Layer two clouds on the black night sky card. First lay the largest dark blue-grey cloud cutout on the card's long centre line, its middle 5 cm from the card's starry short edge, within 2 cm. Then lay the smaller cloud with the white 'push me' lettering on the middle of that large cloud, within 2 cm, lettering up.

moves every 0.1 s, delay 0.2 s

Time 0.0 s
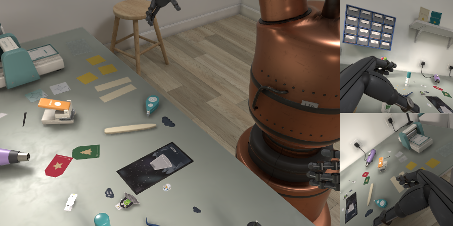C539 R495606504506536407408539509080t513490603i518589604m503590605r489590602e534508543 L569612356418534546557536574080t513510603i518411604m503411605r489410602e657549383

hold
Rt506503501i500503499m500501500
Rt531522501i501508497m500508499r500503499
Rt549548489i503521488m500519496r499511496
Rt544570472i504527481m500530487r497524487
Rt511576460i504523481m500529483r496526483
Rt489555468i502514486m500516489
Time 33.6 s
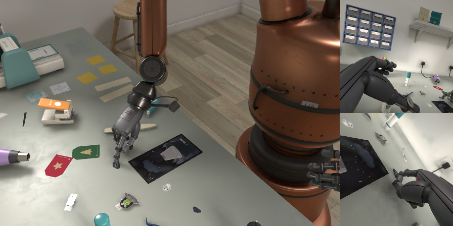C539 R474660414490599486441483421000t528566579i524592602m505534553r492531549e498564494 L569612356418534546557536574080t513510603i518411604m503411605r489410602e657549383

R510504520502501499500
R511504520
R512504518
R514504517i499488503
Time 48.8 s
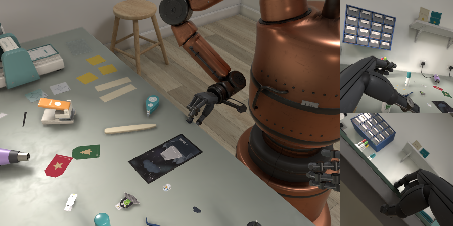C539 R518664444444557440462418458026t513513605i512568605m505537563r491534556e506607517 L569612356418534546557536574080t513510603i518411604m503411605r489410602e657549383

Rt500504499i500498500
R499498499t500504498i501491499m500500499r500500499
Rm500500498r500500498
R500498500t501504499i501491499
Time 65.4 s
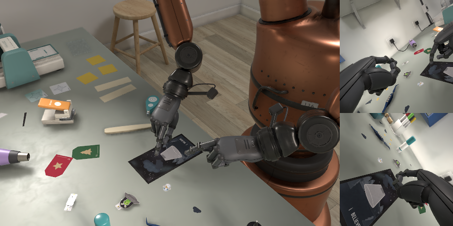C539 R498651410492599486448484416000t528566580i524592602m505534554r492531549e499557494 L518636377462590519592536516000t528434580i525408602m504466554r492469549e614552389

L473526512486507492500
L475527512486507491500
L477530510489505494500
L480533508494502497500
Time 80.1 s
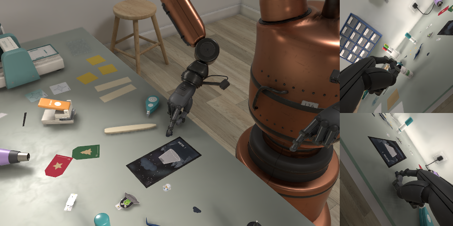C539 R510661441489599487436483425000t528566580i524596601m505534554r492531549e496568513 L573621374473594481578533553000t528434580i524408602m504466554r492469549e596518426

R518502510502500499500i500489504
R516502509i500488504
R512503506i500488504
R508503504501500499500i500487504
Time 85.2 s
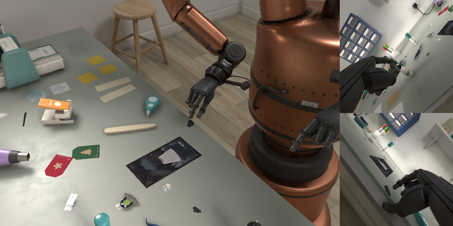C539 R519657443462582456447442438018t513518604i514561605m505536561r491534555e499590518 L573621374473594481578533553000t528434580i524408602m504466554r492469549e596518426

R499509496486500512500t499491501
R499507496487499510500
R499505497490499508500
R499505498494500505500
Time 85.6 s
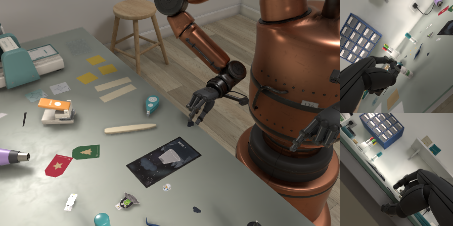C539 R518661441450563441459423452025t512513605i513566605m505536562r492534555e504602516 L573621374473594481578533553000t528434580i524408602m504466554r492469549e596518426

R499505498
R499503498499500501500
hold
R499500500
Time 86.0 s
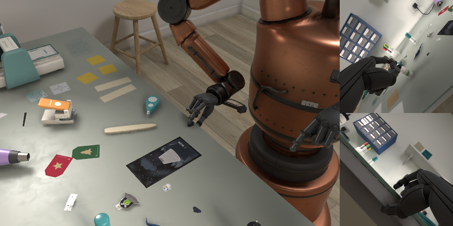C539 R518662440447557437463418457025t512513605i513566605m505536562r492534555e505606515 L573621374473594481578533553000t528434580i524408602m504466554r492469549e596518426

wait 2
R500501500
R501503500
R501503501
R502502501
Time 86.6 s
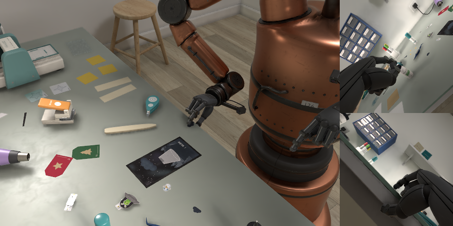C539 R517663440447557437463418457025t512513605i513566605m505536562r492534555e506606515 L573621374473594481578533553000t528434580i524408602m504466554r492469549e596518426

R502501501
R503501502
R504500503i500498500
R504500503
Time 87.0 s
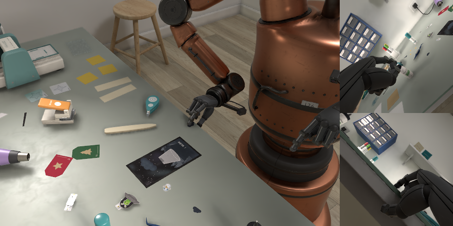C539 R518664440447557437463418457026t512513605i512568605m505536562r492534555e506607515 L573621374473594481578533553000t528434580i524408602m504466554r492469549e596518426

R503500502i500497500
R502501501
R502501501i501496500
hold
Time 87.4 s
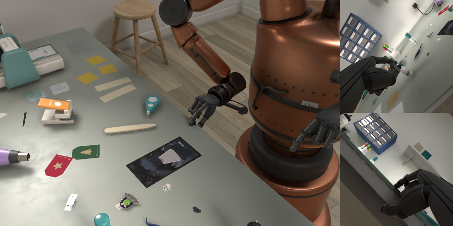C539 R520664441447557437463418457027t512513605i512568605m505536562r492534555e506607515 L573621374473594481578533553000t528434580i524408602m504466554r492469549e596518426

Ri501495500
R500500500i501494500
hold
Rt500512500i500499500
R500499500i500500499
Rt500512500i500500499
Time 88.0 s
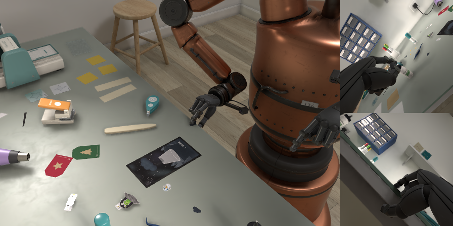C539 R520664441447557437463418457025t512514605i513568606m505536562r492534555e506608515 L573621374473594481578533553000t528434580i524408602m504466554r492469549e596518426

R500498499t500503500i500499500
Rt501503499i501492500m500500499r500500499
R500498500t501505498i501488500m500500498r500500498
R499498500t501506498i501489499m500500497r500500497
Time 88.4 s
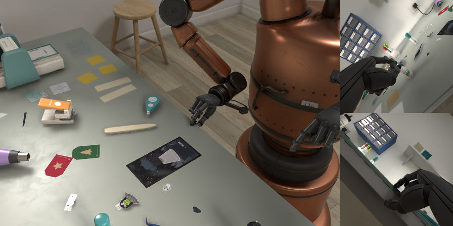C539 R520663441447557437463418457015t512524605i513568605m505536562r492534555e506607515 L573621374473594481578533553000t528434580i524408602m504466554r492469549e596518426

Rt500503499i500493499
R500499500t500502500i500494499
R501499500t500501500i500494499
hold
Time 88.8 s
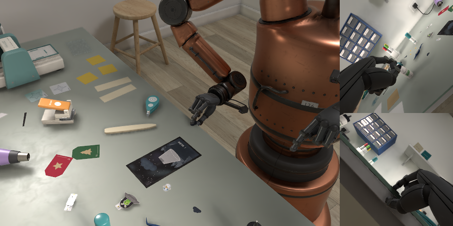C539 R519663441447557437463418457007t513529603i513562605m505536560r492534553e506607515 L573621374473594481578533553000t528434580i524408602m504466554r492469549e596518426

R500499499t500502500i501494499
hold
R500499500
R501499500t500502500i500495500
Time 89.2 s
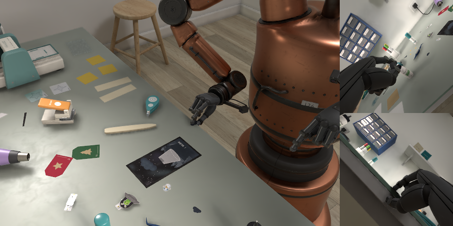C539 R519662441447557437463418457004t513531603i513560605m505536559r492534552e506606515 L573621374473594481578533553000t528434580i524408602m504466554r492469549e596518426

R500498500
Ri500495499
R500499499t500502500i501494499
R500499499
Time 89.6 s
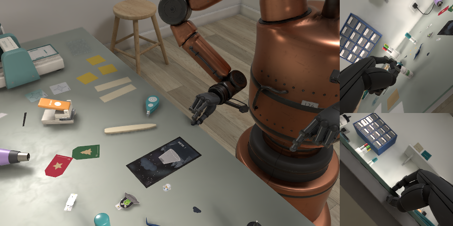C539 R519662441447557437463418457001t514533603i513557605m505536559r492534552e505606515 L573621374473594481578533553000t528434580i524408602m504466554r492469549e596518426

R500499500
Rt500502499i500495499
hold
hold
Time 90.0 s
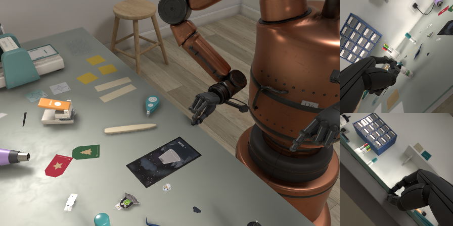C539 R519661440447557437463418457000t514536602i513555605m505536559r492534552e505606515 L573621374473594481578533553000t528434580i524408602m504466554r492469549e596518426

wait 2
Rm500501499r500500499
Rm500501498
R501500501
R501499501r500501499
hold
R501499500
R500500500
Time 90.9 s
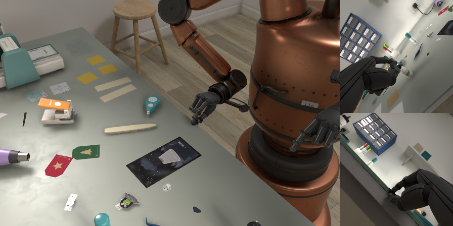C539 R520661441447557437463418457000t514536602i513554604m505537557r492535551e505606515 L573621374473594481578533553000t528434580i524408602m504466554r492469549e596518426

hold
hold
hold
hold
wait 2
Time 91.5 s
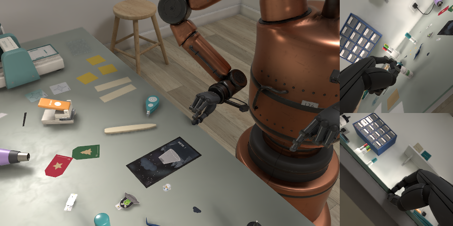C539 R520661441447557437463418457000t514536602i513554604m505537557r492535551e505606515 L573621374473594481578533553000t528434580i524408602m504466554r492469549e596518426

hold
R500499500
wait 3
R501499501
hold
hold
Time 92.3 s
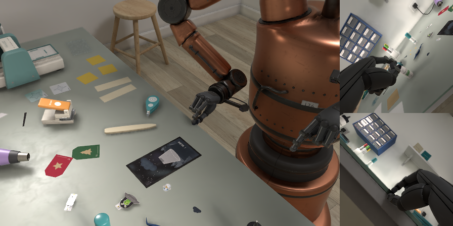C539 R520661440447557437463418457000t514536602i513553604m505537557r492535551e505606515 L573621374473594481578533553000t528434580i524408602m504466554r492469549e596518426

R500499500
hold
hold
Rt500502500i501497499m500500499r500500499
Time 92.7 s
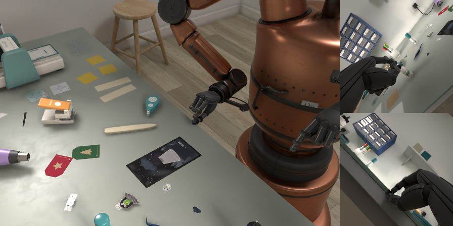C539 R520660441447557437463418457000t514536602i513552604m505537557r492535551e505605515 L573621374473594481578533553000t528434580i524408602m504466554r492469549e596518426

Rt500503499i501496499m500500498
Rt500504499i501495499r500500498
Rt500504499i500495499m500500498
R501499501t500505498i500494498r500501498
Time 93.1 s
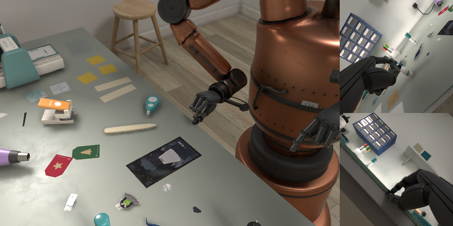C539 R520660441447557437463418457000t514537602i514551604m505537556r492535550e505605515 L573621374473594481578533553000t528434580i524408602m504466554r492469549e596518426

Ri500493498m500501498
Rr500501498
R500499500t500504499i501494498
Rm500500499
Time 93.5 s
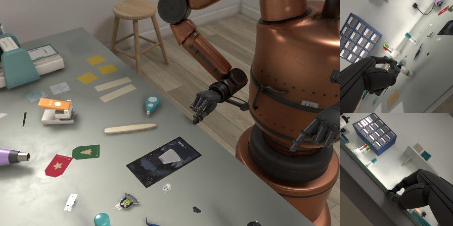C539 R520660441447557437463418457000t514539601i513549604m505538554r492536548e505605515 L573621374473594481578533553000t528434580i524408602m504466554r492469549e596518426

hold
Rt500505498i501494498
hold
Rt501503499i501496499
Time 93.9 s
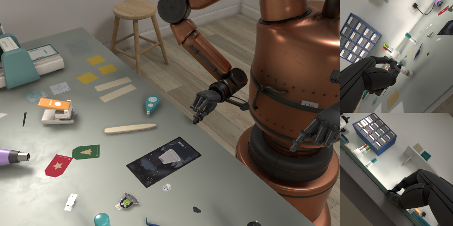C539 R520660441447557437463418457000t513539602i514549603m505538553r492536547e505605515 L573621374473594481578533553000t528434580i524408602m504466554r492469549e596518426

Rt500498501i500500501
Ri500501500m500500501r500500501
R500499500i500499500m500500502r500499502e501502506
R501498501t500501500e502503510
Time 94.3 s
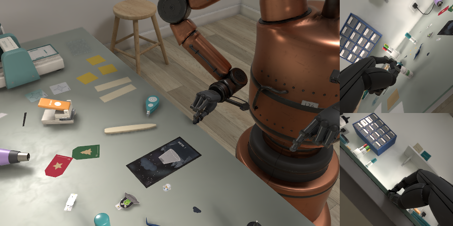C539 R520660441447557437463418457000t513538602i514550604m505538553r492536547e505605515 L573621374473594481578533553000t528434580i524408602m504466554r492469549e596518426

R501498501e503503511
R501497500e502501507
R501496500i500498499e500499504
R501493501
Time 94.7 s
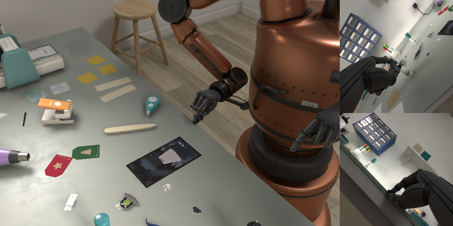C539 R520659441447557438463418457000t513538603i514550604m505538554r492535549e506606519 L573621375473594481578533553000t528434580i524408602m504466554r492469549e596518426

R501490501t500502500
R500488500t500501500i500499500
R500487499
R499490499m500499501
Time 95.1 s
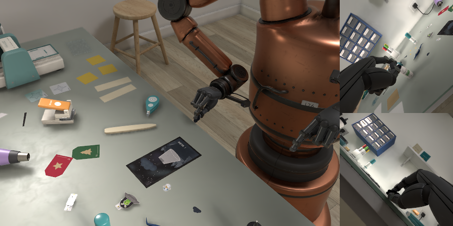C539 R520656441447557438463418456000t513538603i514549604m505538554r492535549e505604520 L573621374473594481578533553000t528434580i524408602m504466554r492469549e596518426

hold
hold
hold
R499498499502500499500
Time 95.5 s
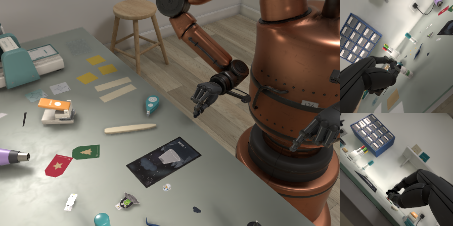C539 R520653441447557437463418457000t513538603i513549604m505537555r492535549e504602520 L573621374473594481578533553000t528434580i524408602m504466554r492469549e596518426

R497495496504500497500
R494491491507500494500
R490488487510500492500
R488486484512500490500
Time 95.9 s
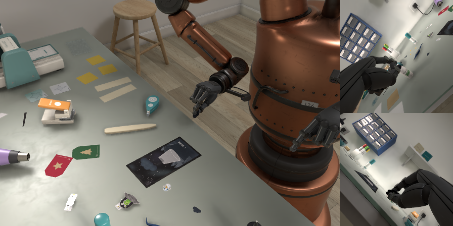C539 R519651439450563441459423452000t513538603i513549604m505537555r492535549e502598520 L573621375473594481578533553000t528434580i524408602m504466554r492469549e596518426

R486486483513500488500
R486488482514500488500
R485490481515500489500
R485491480515500488500e495461486
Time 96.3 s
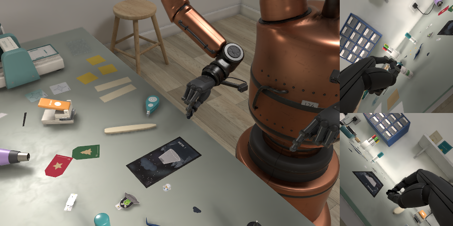C539 R512646431464583457447444437000t513538603i513549604m505537555r492535549e498583516 L573621375473594481578533553000t528434580i524408602m504466554r492469549e596518426

R484493480514501488500e497464485
R484495481514501488500t500503499i501497499e500464482
R483495480515500488500t500502499i500498499e503464478
R483497480515500488500e505467476
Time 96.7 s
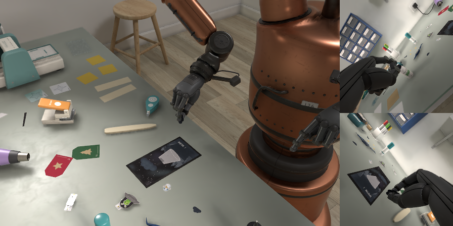C539 R507643424478594474439466428000t513538603i514549604m505537555r492535549e496566509 L573621375473594481578533553000t528434580i524408602m504466554r492469549e596518426

R483498480514501488500t500503499i500497499m500501499e507470473
R483498480514501488500t500501500i500498500e508474473
R483500480515500488500t500502499i501497499e510480469
R483502480515500488500t500504499i501495499m500500499r500501499e511486467
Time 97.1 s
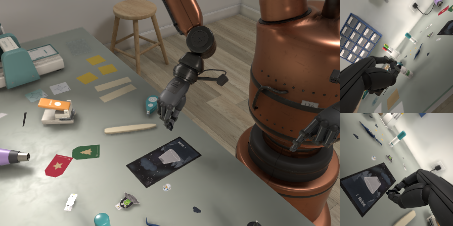C539 R499642414498600498435497424000t513539603i513549604m505538554r492535549e499553498 L573621374473594481578533553000t528434580i524408602m504466554r492469549e596518426

R483503479514501488500t500503499i500497499e510497467
R484505479514501488500t500501500i500499500e508510469
R485508480514501488500e506523471
R486512481511500490500m500500501r500499501
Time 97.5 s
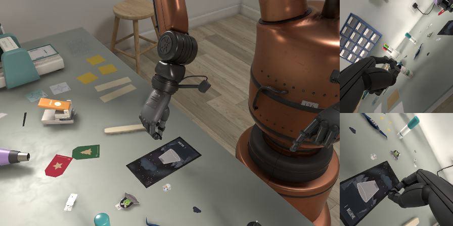C539 R493644406514598516436521426000t513539603i513549604m505537554r492536548e503551483 L573621374473594481578533553000t528434580i524408602m504466554r492469549e596518426

R487516482508500493500t500502499
R490518487504500497500i500498499
R495516493501500499500m500500501
R498512498500500500500
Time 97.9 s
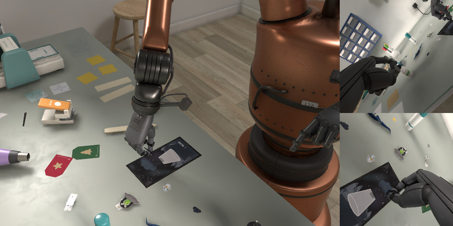C539 R488651399525593528440538430000t513539603i514549604m505537554r492535549e506565473 L573621374473594481578533553000t528434580i524408602m504466554r492469549e596518426

R499508499i500498500
R499504500
hold
hold
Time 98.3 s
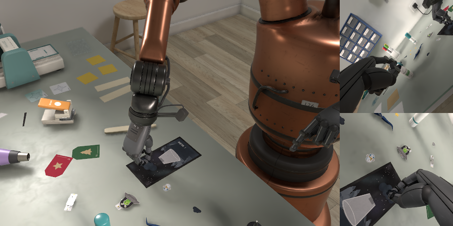C539 R487654398525593528440538430000t513539603i513549605m505537555r492535549e507568471 L573621374473594481578533553000t528434580i524408602m504466554r492469549e596518426

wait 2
Rt500501500
Ri500499500
Rt500499500i500501500
Rt500497500i500504500
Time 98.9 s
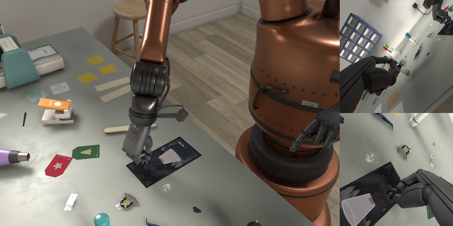C539 R487655398525593528440537430000t513538603i513549605m505537555r492535549e507568471 L573621374473594481578533553000t528434580i524408602m504466554r492469549e596518426

Rt500496500
Rt500496500
Rt500493501i500499501m500499503r500499503
Rt500492501i500499500r500499504
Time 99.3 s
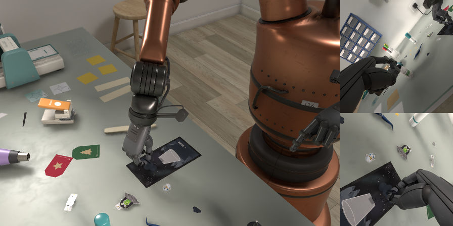C539 R487654398525593528440537430000t513535603i513553605m505537555r492535549e507568471 L573621374473594481578533553000t528434580i524408602m504466554r492469549e596518426

Rr500499505
Rt500496501i499500500m500500502r500499504
R500499500t500498500m500500502
hold
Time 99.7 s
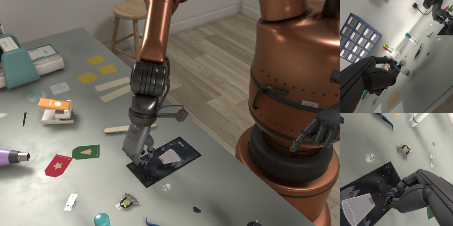C539 R487654398525593528440537430004t513528604i513552605m505536558r492534554e507568471 L573621374473594481578533553000t528434580i524408602m504466554r492469549e596518426

R500498499t500499500m500500502
R498496497m500500502
R496494494
R493490490m500500502
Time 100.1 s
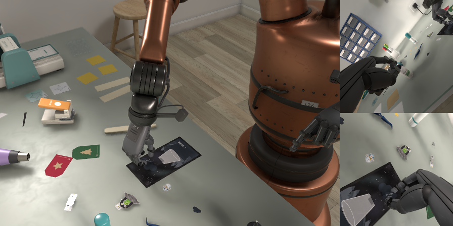C539 R487654398525593528439537430005t512526604i513552605m506536561r492533555e507568471 L573621374473594481578533553000t528434580i524408602m504466554r492469549e596518426

R489485488
R489482488
R491480489
R494479492
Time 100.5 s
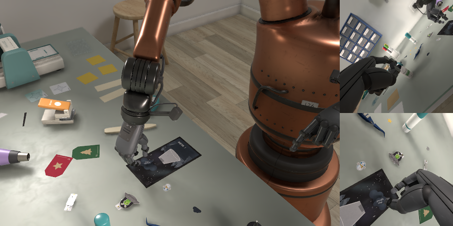C539 R483648393525593528440537430005t512526604i513552605m506536562r492533555e510569467 L573621374473594481578533553000t528434580i524408602m504466554r492469549e596518426

R496480495
R498488498
R500496500
R500499500
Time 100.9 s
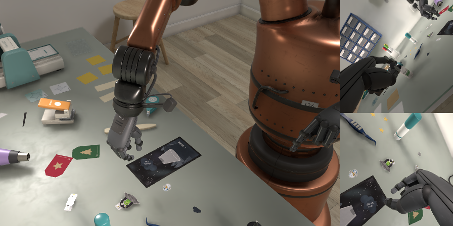C539 R481641391525593528440537430005t512526604i513552605m506536562r492533555e511567465 L573621374473594481578533553000t528434580i524408602m504466554r492469549e596518426

hold
Rt500494500i500506500
R501496501498499502500t500482500i500518500
R501492502496499504500t500471500i499529500
R501485506492499506500t500469499i500531498
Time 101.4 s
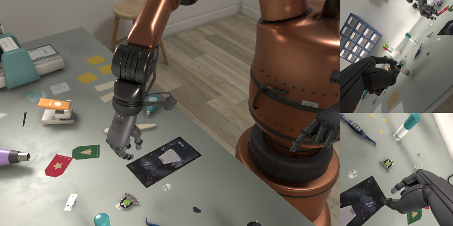C539 R481640390524593528440537429009t512524604i513555605m506536562r492533555e511566466 L573621374473594481578533553000t528434580i524408602m504466554r492469549e596518426

R502480509489499509500
R503477513487498510500
R503476516485498511500
R503477520485498511500
